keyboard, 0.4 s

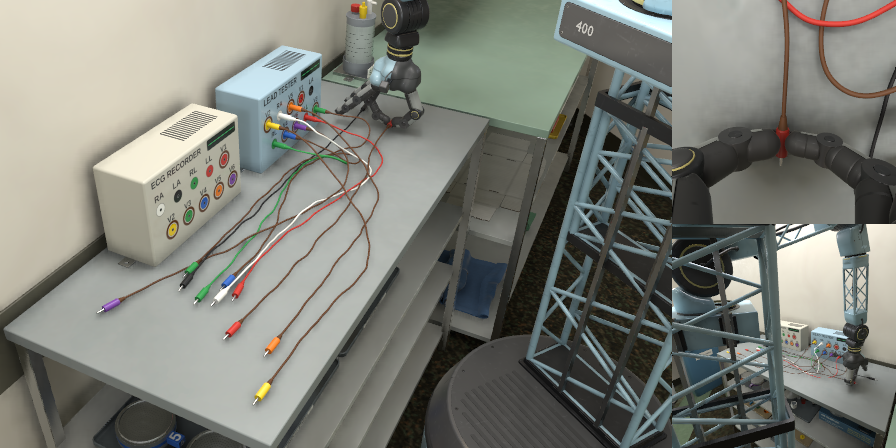R 163 772 1538, -3 100 5, -90 -5 43, 3, tips 0 -16 159, 30 124 158, 0 11 161, -30 126 156. Base. Camera 790, 2 57 82, 100 -4 0

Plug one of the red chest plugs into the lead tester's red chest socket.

> f9 x3
